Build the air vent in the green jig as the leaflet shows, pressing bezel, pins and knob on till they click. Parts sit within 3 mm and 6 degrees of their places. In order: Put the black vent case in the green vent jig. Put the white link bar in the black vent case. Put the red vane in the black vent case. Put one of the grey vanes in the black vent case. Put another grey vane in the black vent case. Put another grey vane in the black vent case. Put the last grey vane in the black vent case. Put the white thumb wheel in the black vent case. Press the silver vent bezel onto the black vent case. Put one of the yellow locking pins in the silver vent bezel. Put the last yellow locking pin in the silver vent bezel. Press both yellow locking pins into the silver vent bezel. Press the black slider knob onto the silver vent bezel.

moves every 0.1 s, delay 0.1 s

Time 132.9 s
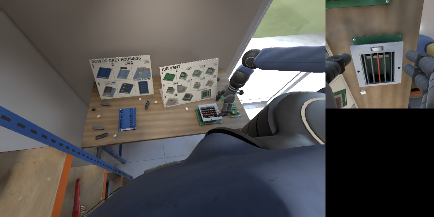C558 R601692370490599493496493400099t500435677i515555678m485556678e679555311

R540499502496511508500t500509500i500488500m500488500
R540499502497511508500t500509500i500488500m500488500e511501466
R539501502498511508500t500509500i500488500m500488500e509502470
R536504501498510507500t500509500i500488500m500488500e506501476
R528509500499508505500t500511500i500488500m500488500e503500488
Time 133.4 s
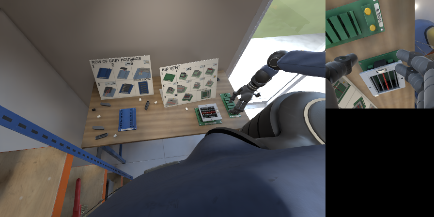C558 R622694372474596491477485404068t500448677i515538678m485539678e684556294

R518515500499505503500t500512500i500488500m500487500e500503498
R509517500500503502500t500512500i500488500m500487500
R504518500t500512500i500490500m500489500
R501515499t500512500i500495500m500494500
R500510499t500512500i500496500m500496500
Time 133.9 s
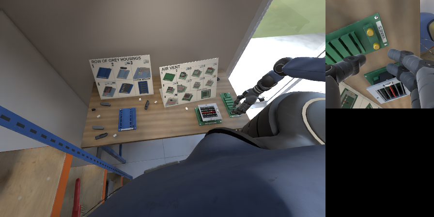C558 R627703372470595492473483405032t500468677i515522678m485522678e684555296

R499504498t500512500
Rt500502499i500496499m500496499
Rt500503500i500499500m500499500
R500498499t500502499i500498499m500498499
R500499499t500503500i500501500m500501500
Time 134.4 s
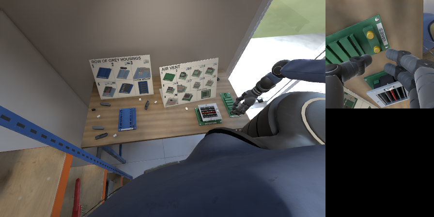C558 R627704372470595492473483405022t500475676i515520678m485520678e684555297

R499502499i500499500m500499500
R499506500499501500500t500503499i500497499m500497499
R499508500t500501500i500500501m500501500
R499509499i500502500
R499508499t500500501e496497513
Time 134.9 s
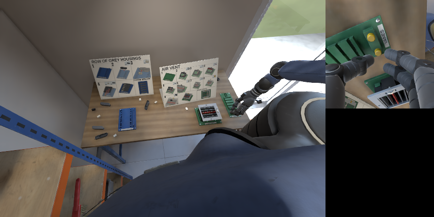C558 R627708372470595491472482406019t500478676i515519678m485519678e683555300

R499505499e496494513
R499502498
hold
hold
Rt500504500i500497500m500497500
Rt500505500i500496500m500496500
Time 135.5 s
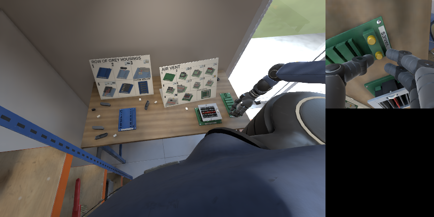C558 R627710372470595491472482406020t500478677i515521678m485520678e682554303

Rt500505500
Rt500505500i500496500m500496500
Rt500505500i500496500m500496500
Rt500500499i500496500m500496500
Ri500496500m500496500
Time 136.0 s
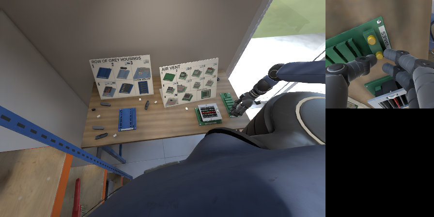C558 R627710372470595491472482406008t500484677i515516678m485514678e682554303

Rt500499499i500501500m500496500
Rm500496500
Rt500499500i500502500m500496500
Rt500499500i500499500m500501500
Rt500503499i500496499m500499499
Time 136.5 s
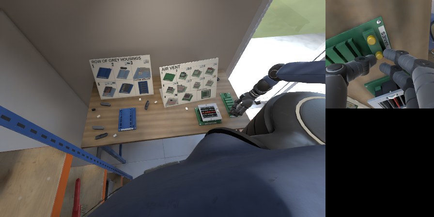C558 R627710372470595491472482406008t500483676i515516678m485509678e682554303

Rt500505499i500495499m500498499
hold
hold
Ri500496499
Rt500503499i500495498m500499500
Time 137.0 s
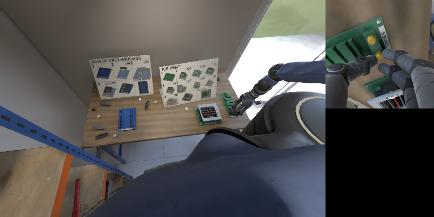C558 R627710372470595491472482406004t500485676i515514678m485507677e682554303

hold
hold
R500494498
R500489498
R500483499
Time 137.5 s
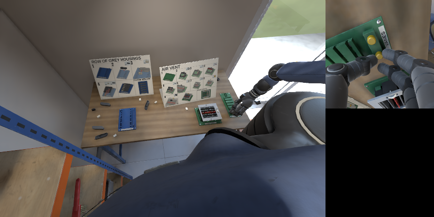C558 R627709372470595491472482406003t500485676i515514678m485507677e682553301

R499478499
R497470498
R493466497e503498484
R485472493e503502487
R473482489
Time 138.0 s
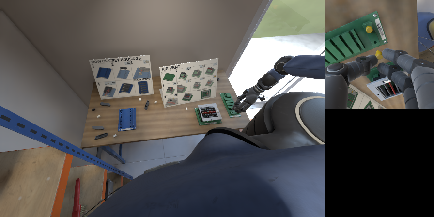C558 R625695372470595492472483406003t500485676i515514678m485507677e685553292

R463492485
R455497482e498502509
R452498481e498505511
R453498481e497504513
R454499481500499501500e496503514
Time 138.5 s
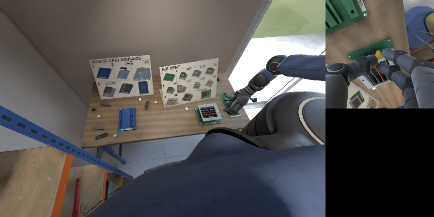C558 R603692363470595492472483406003t500485676i515514678m485507677e684553296

R455499481
R462500484
R471501488
R483506492
R494509496
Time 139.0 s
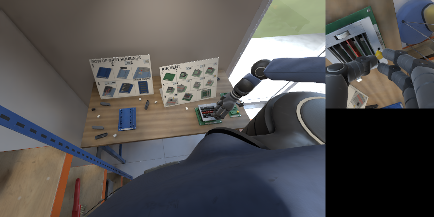C558 R583693355470595491473483405003t500485676i515514678m485507677e681553306

R499506498
R500500499501500500500
hold
R499498498
hold
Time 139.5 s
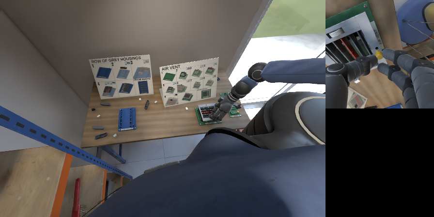C558 R583695355470595492473483405003t500485676i515514678m485507677e681553306

hold
R499500500499500500500
R499502500498500499500
R500503500497500499500
R500502500497500499500
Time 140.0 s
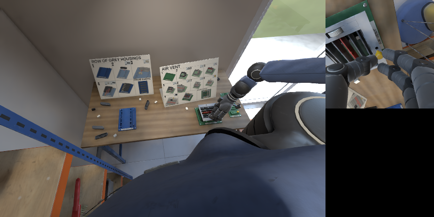C558 R583696355470595490473481406003t500485676i515514678m485507677e680554309

R499502499498500499500
R498502499498500498500
R498501499
R498501499
R499501498
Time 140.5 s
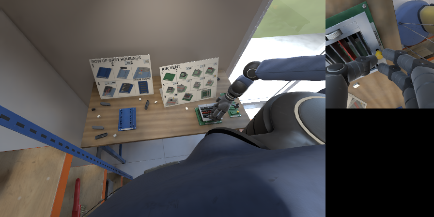C558 R583697356472595486472478406003t500485676i515514678m485507677e678554314

R499500498
R499501499
R499502499
R500502499
R500502499
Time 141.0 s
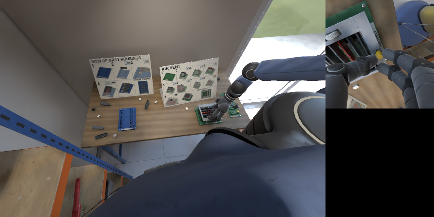C558 R582699356472595486472478406003t500485676i515514678m485507677e678554315

R500503498
R500503498
hold
hold
hold
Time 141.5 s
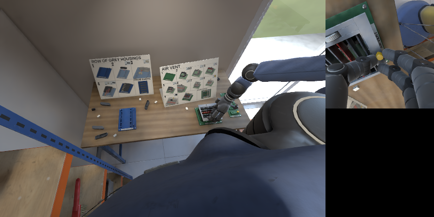C558 R583700356472595486472478406003t500485676i515514678m485507677e678554315

Rt500501500i500498500
Rt500501500i500499500
Rt500498500i500502500m500502500
Rt500497500i500503500m500503500
Rt500496500i500503500m500504500
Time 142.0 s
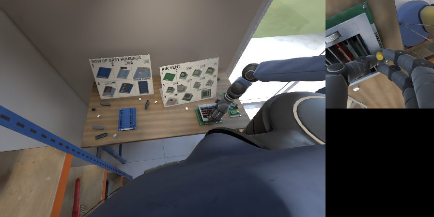C558 R583700356472595486472478406005t500484676i515515678m485507677e677554315

hold
R499499499m500503500
Rm500507501
R499495499
R499488498
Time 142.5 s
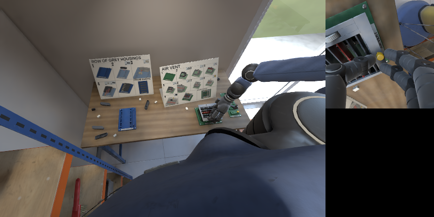C558 R582700356472595486472478406012t500481676i515518678m485513677e677554315

R500481498t500498501i500503500m500505501
R502476500t500497501m500504500
R511479502e507501479
R523489507500500501500m500502500
R536496512501500501500
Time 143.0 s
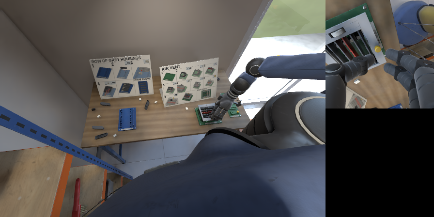C558 R586692357472595487472479406019t500479677i515520678m485520678e681555306

R546499514
R550499515502500500500e507497475
R552499516502500500500e506500475
R552498516502500501500
R551498517502500500500
